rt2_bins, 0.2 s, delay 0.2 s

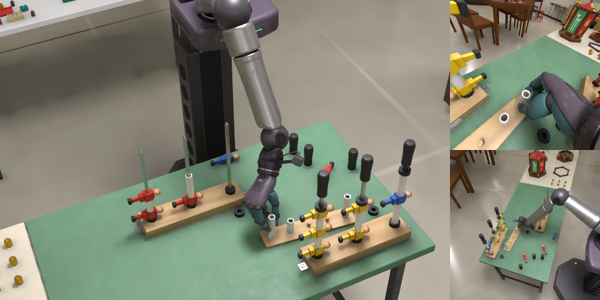R 699 -143 57, 37 13 -92, 34 -94 0, 5, tips 15 32 124, 16 60 125, 6 44 67, -9 40 60, -21 40 54. Base. Camera 1781 -709 1464, -68 28 -68, 41 91 -4

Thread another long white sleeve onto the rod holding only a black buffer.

0 128 128 128 128 128 128 255 128 128 128 128 128 128 128 128 128 128 128 128 128 128 128 128 128 128
